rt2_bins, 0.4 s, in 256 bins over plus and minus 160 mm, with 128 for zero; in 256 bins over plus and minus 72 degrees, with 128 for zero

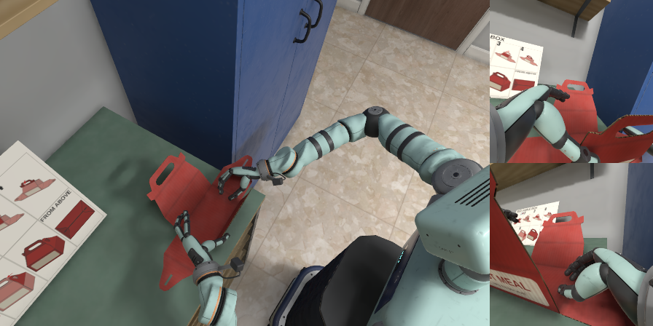R 561 10 15, 5 82 -57, 97 10 23, 18, tips 13 24 104, 18 54 105, 3 55 105. L 525 146 126, 28 -84 -47, -96 -22 -18, 81, tips 13 20 97, 17 -94 102, 4 -97 101. Base. Camera 328 330 901, 25 -43 -87, -81 -58 6

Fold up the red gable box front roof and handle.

0 128 128 128 128 128 128 180 128 128 128 128 128 128 129 128 128 185 141 116 125 147 144 0 129 132 126 128 124 126 128 125 126 128 128 128
